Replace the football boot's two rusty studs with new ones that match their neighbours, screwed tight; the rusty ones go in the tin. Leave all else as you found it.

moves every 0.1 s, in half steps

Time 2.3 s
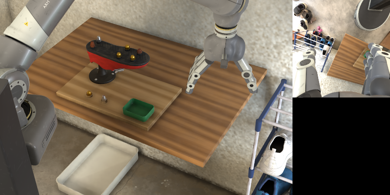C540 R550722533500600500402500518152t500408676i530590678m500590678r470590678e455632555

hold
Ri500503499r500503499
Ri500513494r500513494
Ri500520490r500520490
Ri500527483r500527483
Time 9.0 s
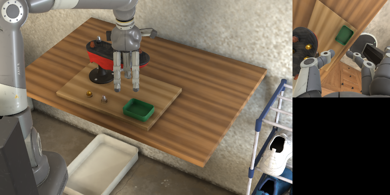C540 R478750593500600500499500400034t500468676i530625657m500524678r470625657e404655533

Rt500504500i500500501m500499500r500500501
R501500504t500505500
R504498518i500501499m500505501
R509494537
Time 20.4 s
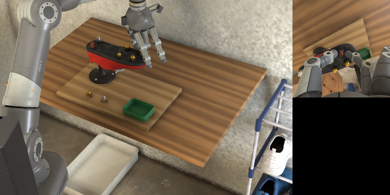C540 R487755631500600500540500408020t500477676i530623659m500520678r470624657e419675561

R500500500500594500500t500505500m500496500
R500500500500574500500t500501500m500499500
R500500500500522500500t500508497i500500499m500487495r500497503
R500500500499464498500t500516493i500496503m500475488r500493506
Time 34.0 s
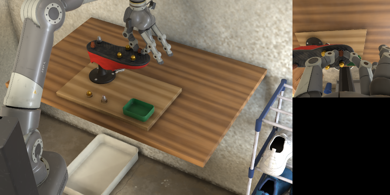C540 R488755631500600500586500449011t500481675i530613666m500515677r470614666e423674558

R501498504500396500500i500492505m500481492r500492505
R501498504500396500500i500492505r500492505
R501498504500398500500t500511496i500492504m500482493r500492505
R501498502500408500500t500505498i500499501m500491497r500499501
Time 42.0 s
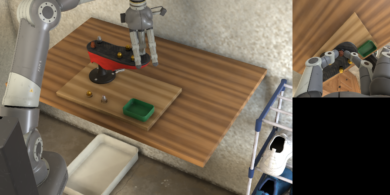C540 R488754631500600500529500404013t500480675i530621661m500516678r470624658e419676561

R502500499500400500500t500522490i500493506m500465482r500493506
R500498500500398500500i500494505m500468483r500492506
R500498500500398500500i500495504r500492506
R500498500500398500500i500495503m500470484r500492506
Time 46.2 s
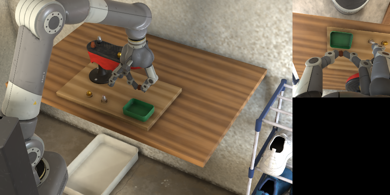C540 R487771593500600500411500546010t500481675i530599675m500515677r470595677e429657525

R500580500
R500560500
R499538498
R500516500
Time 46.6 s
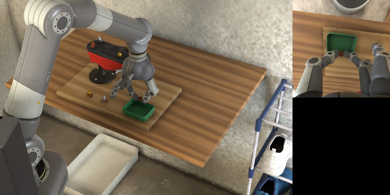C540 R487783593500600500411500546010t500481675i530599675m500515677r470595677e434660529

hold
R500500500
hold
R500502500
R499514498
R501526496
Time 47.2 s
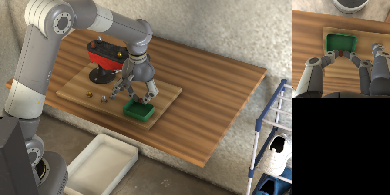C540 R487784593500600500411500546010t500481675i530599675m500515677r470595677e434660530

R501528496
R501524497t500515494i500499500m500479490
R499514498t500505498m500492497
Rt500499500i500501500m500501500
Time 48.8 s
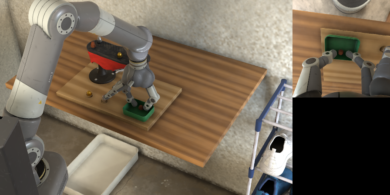C540 R487789592500600500411500546027t500474675i530625657m500524678r470624658e436661531

R500484500r500501499
R500466500
R494460502
R487464506
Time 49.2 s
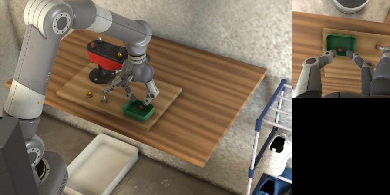C540 R486783592500600500411500546027t500474675i530625657m500524678r470625657e434659529

R470478517
R452492525500502500500
R430500535
R415502542500504500500
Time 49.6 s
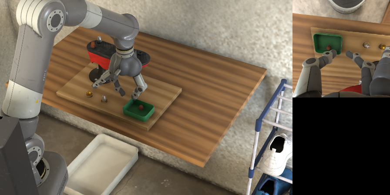C540 R473781599500600500412500547027t500474675i530625657m500524678r470625657e429658529

R409502544
R409500544500502500500
R409500544500504500500
R409502544
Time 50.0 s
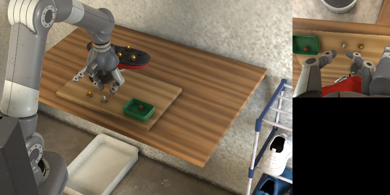C540 R453781609501600500414501550027t500474675i530625657m500524678r470625657e422657532

R417502542501502502500
R430502535
R447500525
R465500516500500500500
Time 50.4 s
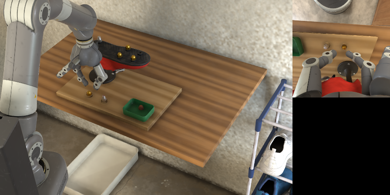C540 R439781615500600500414500551027t500474675i530625657m500524678r470625657e419658535

R484500508
hold
hold
R497512499
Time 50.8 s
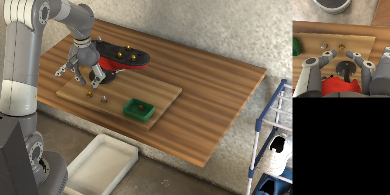C540 R438781616500600500414500551027t500474675i530625657m500524678r470625657e418658535

R494524500
R494534500
R496536499
R497532499
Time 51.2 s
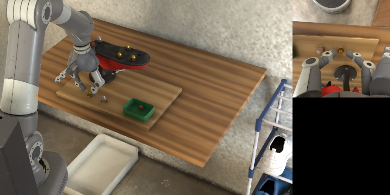C540 R436789616500600500414500551027t500474675i530625657m500524678r470625657e419660539

R500524500
R502512499
hold
R500500500
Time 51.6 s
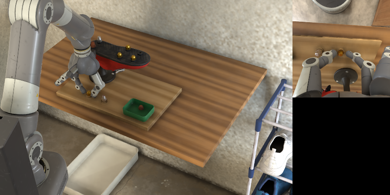C540 R436791616500600500414500551027t500474675i530625657m500524678r470625657e420661540

Rt500503500m500496500
Rt500510500m500490500
Rt500505499i500499501m500491497r500498502
Rt500501501i500500499m500498500r500501500
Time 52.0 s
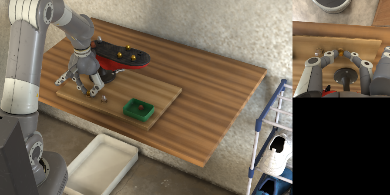C540 R436791616500600500414500551015t500479675i530624657m500517677r470624657e420661540

Rt500502499m500497499
Rt500512496i500498502m500483494r500497502
Rt500521491i500497503m500469485r500493506
Rt500524489i500494505m500465481r500491507
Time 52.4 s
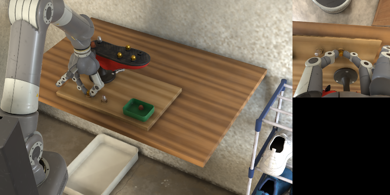C540 R436791616500600500414500551010t500481675i530619662m500515677r470617664e420661540

Ri500492506r500493505
Rt500523489i500492506m500465480r500495504
Ri500494504r500499501
Ri500494504r500501500
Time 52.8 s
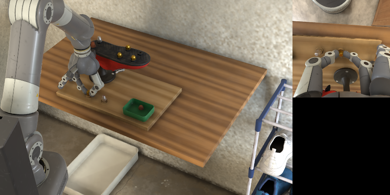C540 R436791616500600500414500551010t500482674i530610669m500515677r470608670e420661540

Ri500494504
R500496500i500494503
R500482500
R502462499i500497502r500500499
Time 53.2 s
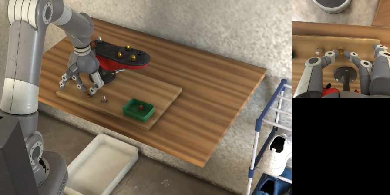C540 R436789616500600500414500551010t500482674i530603672m500515677r470608671e419660539

R507440495i500495503
R513428494
R522422490i500499500
R534422488i500499500r500505497
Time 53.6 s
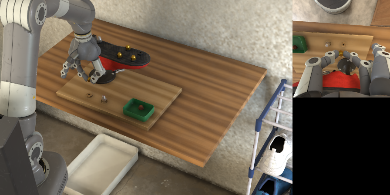C540 R439775615500600501414500551010t500482674i530599675m500515677r470602674e417656531

R545420482
R550420480498504501500i500497501
R547428482498522501500
R540438488498540501500i500497501
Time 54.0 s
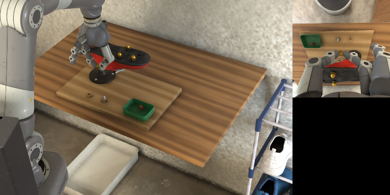C540 R449757611500600500418500557010t500482674i530597675m500515677r470607671e416653524

R539454497498552501500
R541466507500562500500
R546478516500570500500
R548488523500576500500
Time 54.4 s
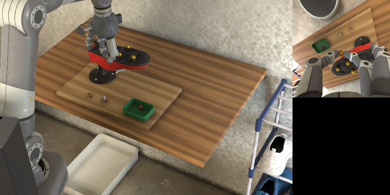C540 R460749612500600500459500591010t500482674i530595676m500515677r470608671e418654526

R548496530500580500500
R547500530500582500500
R545500531500582500500
R545500533500582500500
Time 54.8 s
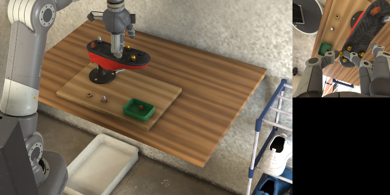C540 R471748619499600500522500598010t500482674i530595676m500515677r470608671e422658535

R548500534500582500500
R550502535499582498500
R553500537499580498500
R555500536502572499500
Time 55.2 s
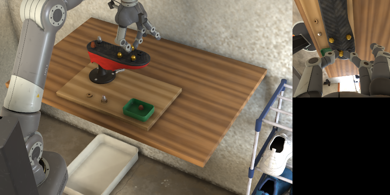C540 R482748628500600499575501567010t500482674i530595676m500515677r470608671e426666546

R547500530502554499500
R531500521502532499500
R515500512502514499500
hold
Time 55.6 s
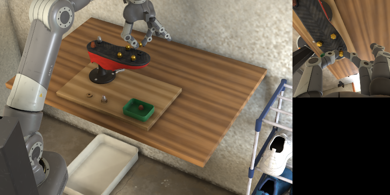C540 R488748632499600500587500549010t500482674i530595676m500515677r470608671e430671552

hold
hold
R500512500
R497522499
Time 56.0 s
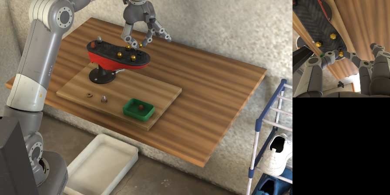C540 R488750632500600500587500549010t500482674i530595676m500515677r470608671e430671552

R497526499
R498522501
R500518500
R500510500500502500500
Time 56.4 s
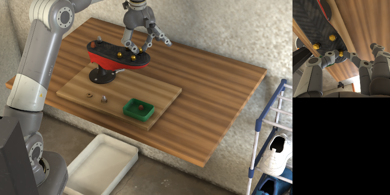C540 R488755631500600500587500549010t500482674i530595676m500514676r470608671e430671552

R500502500500510500500
R500502500500520500500
R500502500500534500500
R500502500500550500500
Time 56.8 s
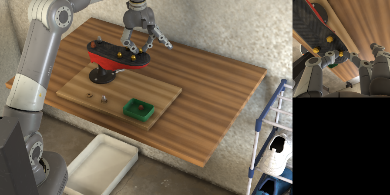C540 R488755631500600500595500530010t500482674i530595676m500515676r470608671e429671553

R500502500500572500500
R500502500500592500500
R500502500500602500500
R500502500500606500500
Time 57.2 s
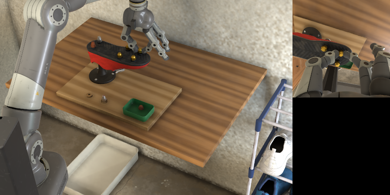C540 R488755631500600500592500460010t500482674i530595676m500515676r470608671e426672555

R500502500500606500500
R500502500501606502500e476512523
R500502500501606502500
R500502500500602500500
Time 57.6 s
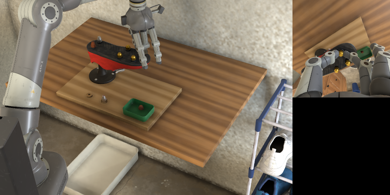C540 R488755631500600501533500406010t500482674i530595676m500515676r470608671e420674559

R498502501500586500500
R500500500500566500500
R500496500500536500500
R500490500
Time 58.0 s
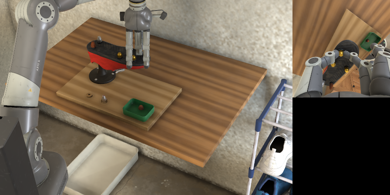C540 R487755631500600500493500400010t500482674i530595676m500515676r470608671e417676562

R500490500500500500500
hold
hold
R500494500t500512496m500481492
R500498500500496500500t500499500m500499500
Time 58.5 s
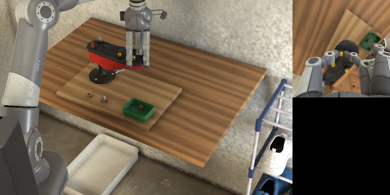C540 R487754631500600500494500400011t500481675i530595676m500515677r470608671e417676562

R500498500500470500500t500499500m500501500
R500500500500442500500t500498499m500502499
R500500500500416500500t500497499m500502499
R500500500500400500500
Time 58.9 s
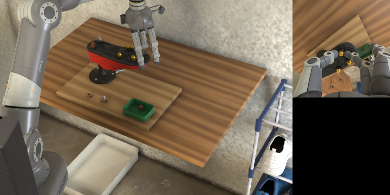C540 R488754631500600500543500410018t500478674i530595676m500519677r470608671e420675560

R502500499500396500500t500498500m500501500
R500500500501396502500t500500501
R500500500500396500500i500505497m500502500r500503498
R500500500500398500500t500499501i500530481m500500501r500517486
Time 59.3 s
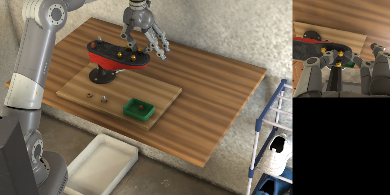C540 R488754631500600500595500469020t500477675i530599674m500520677r470609669e424673556

R500500500500398500500t500503501m500498501
R501500502500398500500
R500500500500408500500t500504500m500496500
R500500500500426500500t500505498i500500499m500492497r500505495
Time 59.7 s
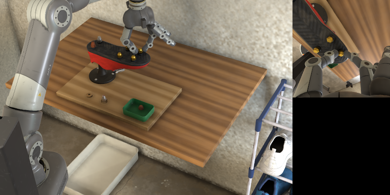C540 R488754632500600500594500534016t500479676i530624657m500518678r470619662e428672553

R500500500500472500500t500513494i500496504m500479491r500501499
R500500500500530500500t500519491i500493506m500471485r500497502
R500498500500572500500t500516493i500492506m500476488r500495504
R500498500500594500500t500517494i500492506m500476489r500495504
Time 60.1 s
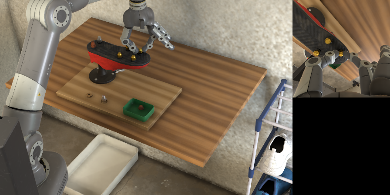C540 R488755631500600500599500513010t500481675i530616664m500515677r470612668e428672554

R499498498500602500500i500492506r500497502
R499498498500604500500t500516494i500492505m500477490r500498502
R499498498500604500500t500515494i500492505m500478490r500498501
R499500498500604500500t500513495i500492505m500479491
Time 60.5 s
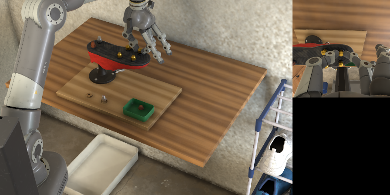C540 R488754631500600500578500438011t500481675i530607670m500515677r470607671e424673557

R499500498500604500500t500512495i500492505m500481492
R499498498500606500500t500511496i500492504m500482493
R497498499500598500500t500506498i500498501m500490497r500503498
R497500499500584500500t500501500i500504497m500499500r500502499
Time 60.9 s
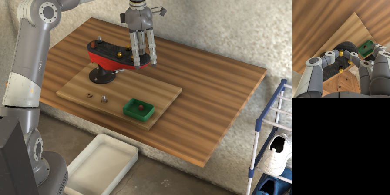C540 R488754631500600500513500401012t500481676i530600674m500516678r470603673e419675561

R498500501500546500500t500499500i500506497m500501500
R500500500500486500500t500498499m500502499
R500500500500436500500t500497499m500503499
R502500499500408500500t500496500m500503500
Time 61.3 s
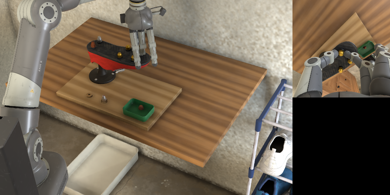C540 R487754631500600500523500403016t500478675i530605671m500518677r470605672e419675560

R502500499500396500500t500497500i500501499m500503500r500502499
R500500500500396500500i500507495m500503500r500507495
R500498500500396500500i500513491m500503500r500508495
R501498502500396500500i500514490m500502501r500514490
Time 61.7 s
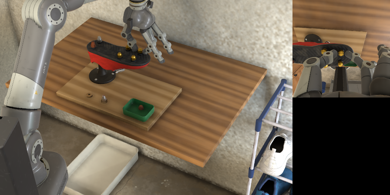C540 R488754631500600500586500449023t500476675i530612667m500522677r470609670e424673557

R501500502500398500500t500504501i500513490m500497501r500516487
R501500502500398500500
R500500500501400502500m500495500
R500500500501414502500t500501499m500498499r500502498
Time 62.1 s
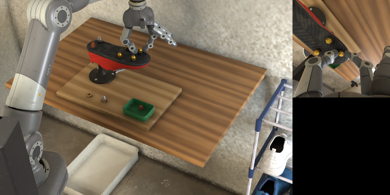C540 R488754632500600500594500533017t500479676i530624657m500519678r470624657e428672554

R502500499500442500500t500506497i500497502m500491496r500497502
R500500500500496500500t500512495i500493506m500483493r500493506
R500500500500550500500t500518493i500492506m500475489r500492506
R499498498500582500500t500519492i500492506m500473487r500492506
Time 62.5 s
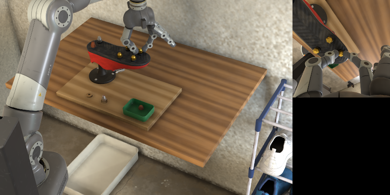C540 R488755632500600500597500524011t500481675i530617663m500515676r470617663e429672554

R499498498500598500500i500492506m500474487r500492506
R499498498500604500500i500492505r500492505
R499498498500604500500t500517493i500492505m500476489r500492505
R499498498500602500500i500492505r500492505
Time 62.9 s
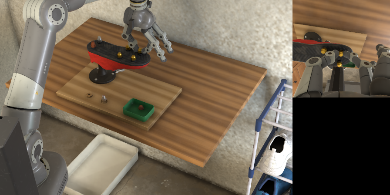C540 R488755631500600500585500447011t500481675i530607669m500515676r470607669e425673556

R497498499500602500500t500516493i500492505m500477489r500492505
R497498499500604500500i500492505m500477490r500492505
R497498499500606500500t500513495i500494503m500480492r500494503
R497498499500594500500t500506498i500500499m500492497r500500499
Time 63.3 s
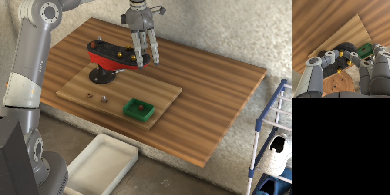C540 R488755631500600500530500405011t500481675i530599674m500515677r470599674e420675560

R497498499500574500500t500499500i500505497m500501500r500505497
R498500501500544500500t500498500m500502500
R498500501500516500500t500497500m500502500
Rt500497500m500502500
